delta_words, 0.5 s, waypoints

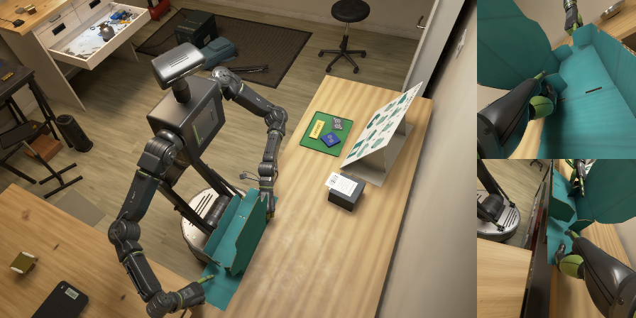R -297 1269 327, -1 100 -5, 76 4 65, 0, tips 31 83 87, 27 143 96, 5 40 64, -10 38 59, -22 38 54. L -37 1278 637, -6 94 -33, 11 34 93, 0, tips 29 -84 82, 26 -146 94, 5 -40 64, -10 -38 58, -22 -38 54. Base. Camera 2138, -8 79 60, 99 11 0

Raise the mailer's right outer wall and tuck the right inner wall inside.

R left 39 up 9 away 2 tipaway 3 cw 13 tipright 2 open 1t500500500i500500500m500500500r500499500l501500500 L left 2 down 14 away 1 tipaway 2 cw 1 tipright 1t500499499i501504504m500500500r500500500l500500500 B500500500
